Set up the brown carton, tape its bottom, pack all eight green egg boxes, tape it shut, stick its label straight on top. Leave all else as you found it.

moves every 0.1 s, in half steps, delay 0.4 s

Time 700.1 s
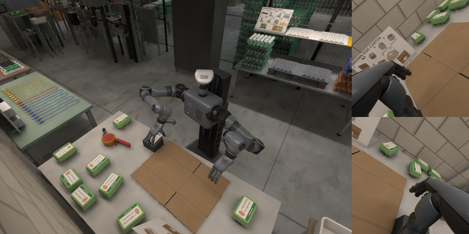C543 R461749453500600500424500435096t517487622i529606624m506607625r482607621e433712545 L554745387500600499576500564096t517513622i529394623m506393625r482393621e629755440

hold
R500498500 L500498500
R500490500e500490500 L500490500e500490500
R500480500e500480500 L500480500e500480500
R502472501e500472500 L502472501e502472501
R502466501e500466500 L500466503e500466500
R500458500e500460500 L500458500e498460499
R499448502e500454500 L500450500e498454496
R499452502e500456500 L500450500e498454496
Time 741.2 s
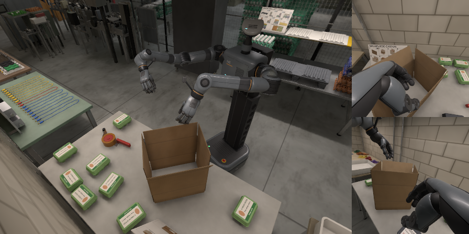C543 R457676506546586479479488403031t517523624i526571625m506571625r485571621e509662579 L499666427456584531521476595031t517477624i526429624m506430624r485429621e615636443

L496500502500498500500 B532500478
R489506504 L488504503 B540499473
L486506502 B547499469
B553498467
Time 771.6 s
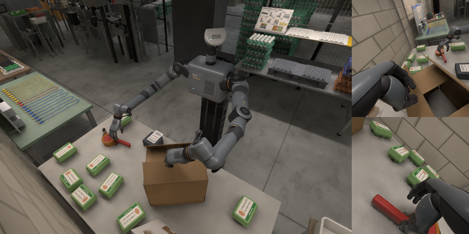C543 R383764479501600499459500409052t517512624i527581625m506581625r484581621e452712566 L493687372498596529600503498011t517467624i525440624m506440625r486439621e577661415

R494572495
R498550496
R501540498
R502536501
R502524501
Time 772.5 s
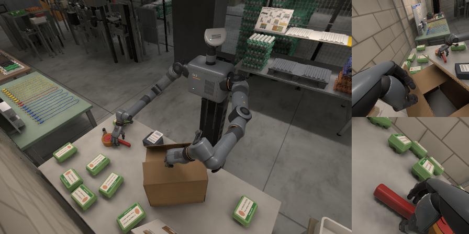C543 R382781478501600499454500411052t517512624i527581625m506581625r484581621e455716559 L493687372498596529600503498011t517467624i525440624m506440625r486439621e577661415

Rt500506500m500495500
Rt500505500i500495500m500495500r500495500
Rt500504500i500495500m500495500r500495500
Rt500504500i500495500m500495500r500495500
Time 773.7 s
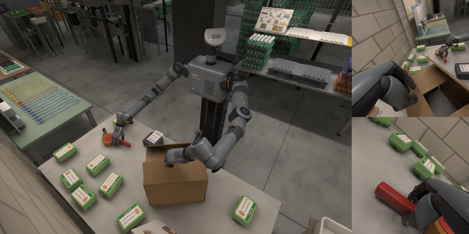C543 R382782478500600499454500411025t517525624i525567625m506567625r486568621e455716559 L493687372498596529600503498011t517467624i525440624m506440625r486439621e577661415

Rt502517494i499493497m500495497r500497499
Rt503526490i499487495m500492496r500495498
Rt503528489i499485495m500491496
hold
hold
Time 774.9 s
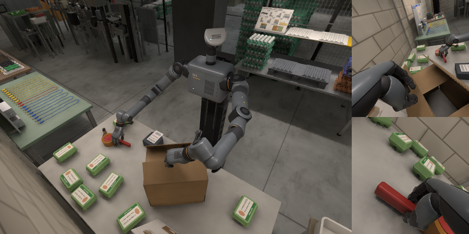C543 R382783478500600499454500411016t516530623i525562624m506563624r486563621e455716559 L493687372498596529600503498011t517467624i525440624m506440625r486439621e577661415

R498448503487506478500
R498452503486508479500
R498454503484510478500
R498456503484510478500
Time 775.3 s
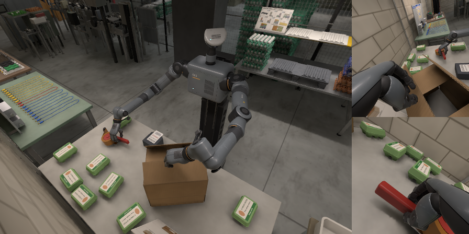C543 R381773478516598491451500413016t517531623i525563625m506564625r486564621e452713560 L493687372498596529600503498011t517467624i525440624m506440625r486439621e577661415

R498456503486510479500
R498458503484512481500
R498458503484512481500
R499460504481512478500
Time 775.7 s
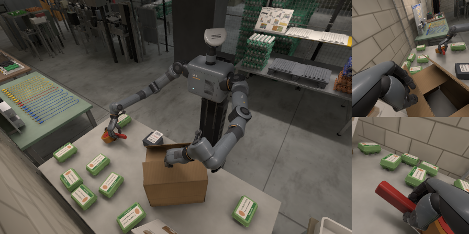C543 R381763478532592479446500416016t516531623i525563625m506564625r486564621e450711560 L493687372498596529600503498011t517467624i525440624m506440625r486439621e577661415

R499458504480514477500
R499460504478516476500
R499460504478516476500
R501466506477516477500
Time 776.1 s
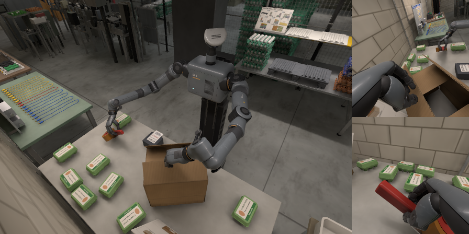C543 R381754478544583466439500420016t517531623i525563625m506564625r486564621e449710561 L493687372498596529600503498011t517467624i525440624m506440625r486439621e577661415

R501472506476516479500
R499474504476516479500
R499474504476514479500t504526490i499484494r500494498
R500474503474514481500
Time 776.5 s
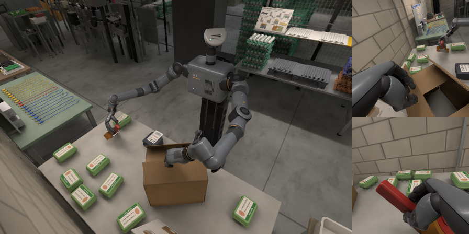C543 R381745478554567449431500428016t517531623i525563625m506564625r486564621e451711563 L493687372498596529600503498011t517467624i525440624m506440625r486439621e577661415

R503474502473514482500
R503474502473514482500
R502474504473514482500
R502468504474512485500
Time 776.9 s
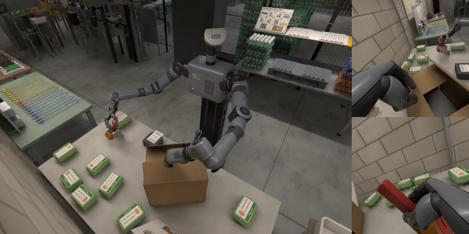C543 R381738479556547432423500437016t517531623i525563625m506563625r486563621e454714564 L493687372498596529600503498011t517467624i525440624m506440625r486439621e577661415

R503462502475510486500
R503460502475510486500
R503462502477508487500
R502476501485506494500
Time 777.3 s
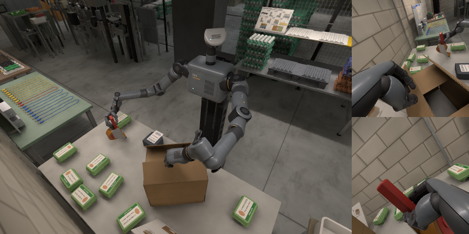C543 R381732479553523419416500445016t518531623i525563625m506563625r486562621e459719564 L493687372498596529600503498011t517467624i525440624m506440625r486439621e577661415

R500490500494502498500
hold
hold
hold
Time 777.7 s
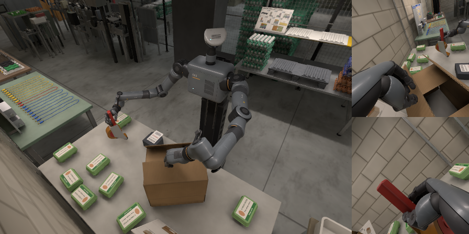C543 R381724479548503412412500452016t518530623i525563625m506563624r486562621e464722563 L493687372498596529600502498011t517467624i525440624m506440625r486439621e577661415

L499498502500502503500
L491492506498504509500
R503498500t501526490m500492497r500497499 L478484509495508516500
L465474513492512524500
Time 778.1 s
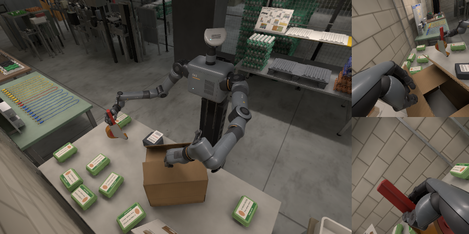C543 R381723479547500412412500453016t518530623i525563625m506563624r486561620e464723563 L493687372498596529600502498011t517467624i525440624m506440625r486439621e577661415

R502498501 L453466519490516533500
L445456523489516542500e498506499
L439444527487516548500e502508501
L438432528485514554500e500512500
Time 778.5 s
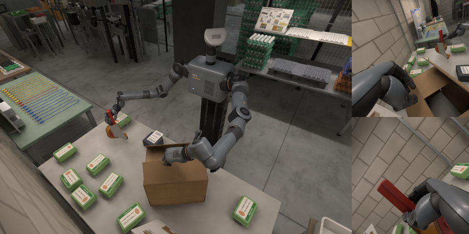C543 R381723479548500412412500452016t518530623i525563625m506563624r486561620e464723563 L490686372493596527599509495011t517467624i525440624m506440625r486439621e576662415

L434422530485512559500e496514502
L435414529486508565500e496516502
L439408524488502566500e495518504
L446404519490496566500e494520505
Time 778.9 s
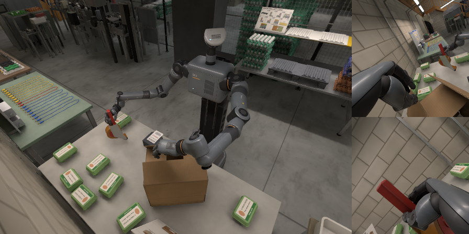C543 R381723479548500412412500452016t517530623i525563625m506563625r486562621e464723563 L478676377468592521591536481011t517467624i525440624m506440625r486439621e575664416

L454404511494488564500e495520504
L462414501500482560500e496522505
L467426490504476551500e495522506
L470446483510470540500e496522505
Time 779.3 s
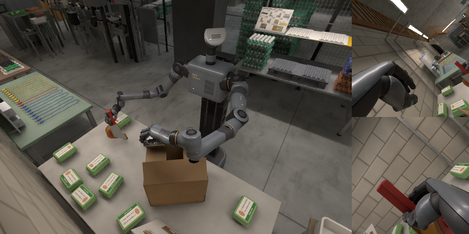C543 R381723479548500412412500452016t517530623i525563625m506563625r486562621e464722563 L462657383431571516565570470011t517467624i525440624m506439625r486439621e574666416

L471470478514468528500e496522505
L470500480518468513500e495526506
L469520484517470500500e496520505
L474526488512472487500e503508502
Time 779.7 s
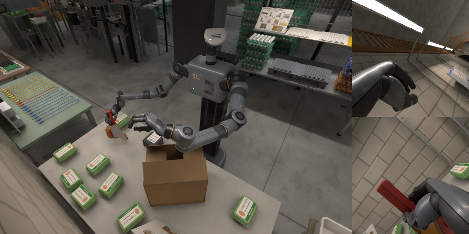C543 R381723479548500412412500452016t517530623i525563625m506563625r486562621e464722563 L452637383407535505533591474011t517467624i525440624m506439625r486439621e572670417

L485524496506474472500e510490493
L497524510497480460500e520478490
L504532528491490453500e523472490
L509542547487500448500e520470490
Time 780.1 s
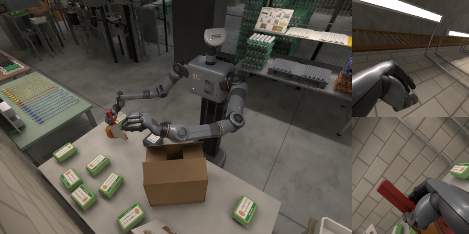C543 R381723479548500412412500452016t517530623i525563625m506563625r486562621e464722563 L445634378404524487525596492011t517467624i525440624m506439625r486439621e572674418

L517548560485510446500e522470491
L522552570484518448500e520472493
L529552575483524450500e518468493
L536550575482526454500e516474495
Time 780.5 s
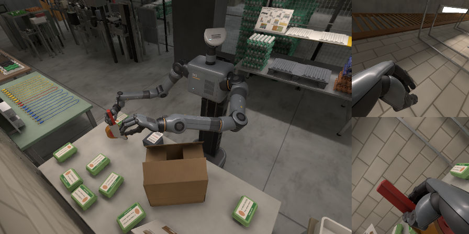C543 R381723479548500412412500452016t517530623i525563625m506563625r486562621e464722563 L443642379416548473551586496011t517467624i525440624m506439625r486439621e575670416

L540546570483528460500
L540538563487528465500
L536532555490526470500
L530524543491522476500
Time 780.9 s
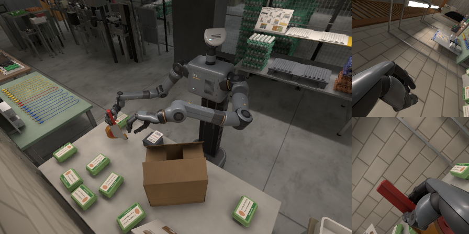C543 R381723479548500412412500452016t517530623i525563625m506563625r486562621e464722563 L448654393437573474578560480011t517467624i525440624m506439625r486439621e579665415

L524516531493516482500
L517510520497510490500
L508504509498504496500
hold
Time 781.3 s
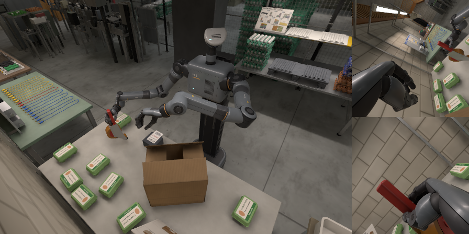C543 R381723479548500412412500452016t517530623i525563625m506563625r486562621e464722563 L457664407453585475584534458011t517467624i525440624m506439625r486439621e582661414

hold
R499496502
R492482507500498500500
R481468516500496500500
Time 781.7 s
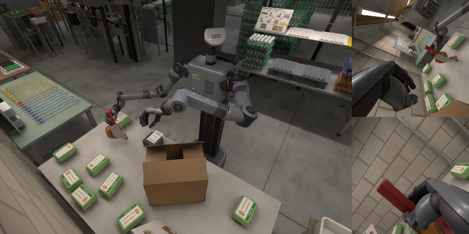C543 R381723479548500412412500452016t517530623i525563625m506563625r486562621e464722563 L460667412459588476583525450011t517467624i525440624m506439625r486439621e583660414

R461462531
R446462542t501525491
R439466547
R441468548500502500500
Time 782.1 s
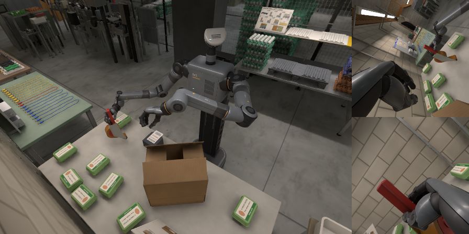C543 R379721480548500413413500452016t517530623i525563625m506563625r486562621e463722563 L460667412459588476583525450011t517467624i525440624m506439625r486439621e583660414

R453474539
R465478529499504502500
R484486515
R496492505
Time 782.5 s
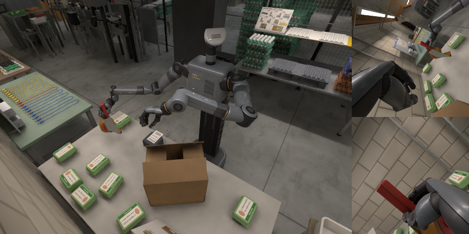C543 R367714489549500413413501451016t517530623i525563625m506563625r486562621e454714563 L460667412459588476583525450011t517467624i525440624m506439625r486439621e583660414

hold
hold
hold
hold
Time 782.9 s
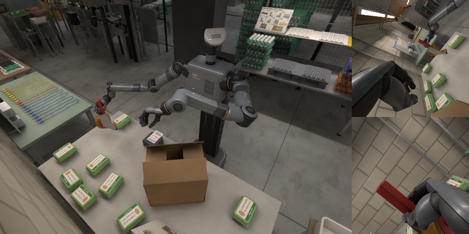C543 R361711494547500412412500453016t517530623i525563624m506563624r486562621e448708562 L460667412459588476583525450011t517467624i525440624m506439625r486439621e583660414

hold
hold
R503496500
hold
hold
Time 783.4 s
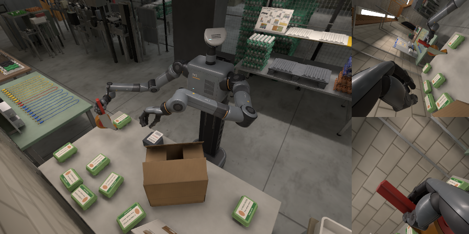C543 R361710494547500412412500453016t517530623i525563624m506563624r486562621e448708562 L460667412459588476583525450011t517467624i525440624m506439625r486439621e583660414

hold
B500500505
B500500518
L504498498 B500500537
R505496494 L508500496 B500500553
R507494490 B500500561
L508500496 B500500561
B500500553
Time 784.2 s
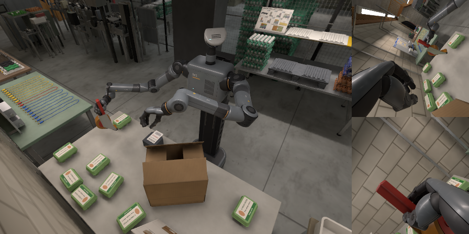C543 R362711488550499413413500450016t517530623i525563624m506563624r486562620e447708557 L464667410460588474584525452011t517467624i525440624m506439625r486439621e589660415

B500500539
R497498508 B500500519
L496498505 B499500509
R495498506 L495498504 B498500517
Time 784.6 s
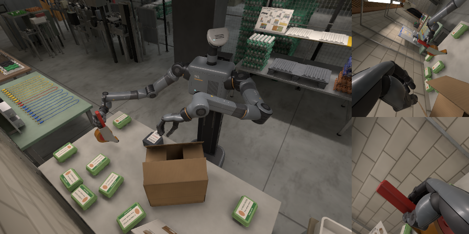C543 R373710456563500422422500437016t517530623i525563624m506563624r486562621e445708540 L486667395464588469591525466011t517467624i525440624m506439625r486439621e606660420

R500498503 L499498502 B496500537
L508498499 B494500555
R512492494 L515500496502500501500 B493500564
R511492496 B493500565
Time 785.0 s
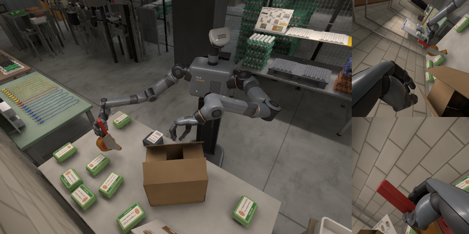C543 R380710442569500428428500431016t517530623i525563624m506563625r486562621e446708531 L497667390467588466593525473011t517467624i525440624m506439625r486439621e615660425

B493500557
B495500544
R494500505 B497500526
R494500505 L493498502
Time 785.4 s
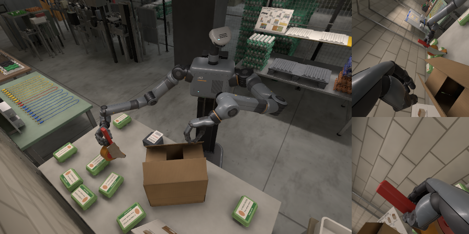C543 R398710416580500440440500420016t517530623i525563624m506563624r486562621e449708513 L523667384473588461596525489011t517467624i525440624m506439625r486439621e636660440

hold
R498498503 L497500500
hold
hold
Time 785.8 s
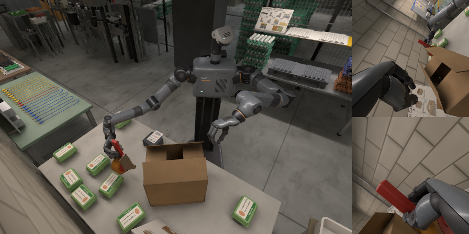C543 R414710400586500449449500414016t517530623i525563624m506563625r486562621e453708504 L542667383477588458597525500011t517467624i525440624m506439625r486439621e645660448

hold
hold
hold
hold
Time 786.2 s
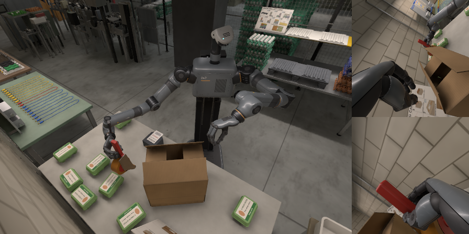C543 R413711401586500449449500414016t517530623i525563624m506563624r486562621e452708505 L540667383477588458597525500011t517467624i525440624m506439625r486439621e644660448

Li500498501
Lt499513502i502483502m500492501r500497500
Lt499534501i504458497m500471501r499484502
Lt500557490i505446489m500450494r496456497
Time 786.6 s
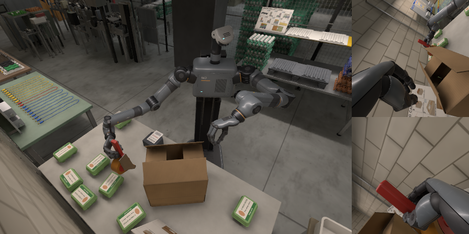C543 R413710401586500449449500414016t517530623i525563624m506563624r486562621e452708505 L540667383477588458597525500011t517467624i525440624m506439625r486439621e644660448

Lt501555482i505449480m500442483r494441487
Lt501536485i503469484m500460484r495449481
Lt501518489i502485490
Lm500492495r499488492
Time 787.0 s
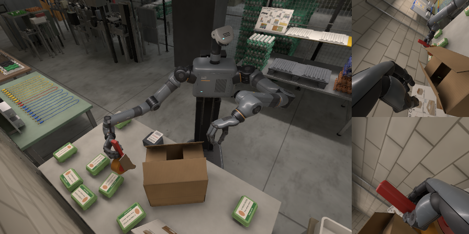C543 R413710401586500449449500414016t517530623i525563624m506563624r486562621e452708505 L540667383477588458597525500038t516480626i526422626m506429626r486435622e644660448

Li500499499m500496497
Lt500502497m500497498
Lt500501498
hold
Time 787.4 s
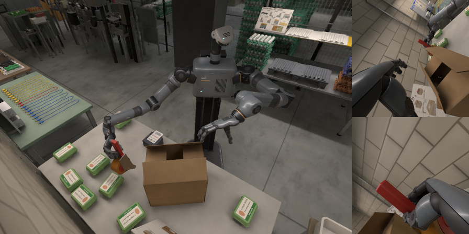C543 R413710401586500449449500414016t517530623i525563624m506563624r486562621e452708505 L540667383477588458597525500096t517530614i532371607m506373610r480373606e644660448

R500498500501502498500 L498500503497502500500
R496500499505506494500 L489506504494510501500
R491500496507510488500 L478514506492518501500
R489502492510512483500 L467520507486524502500
R487502488516514479500 L461524508483528502500
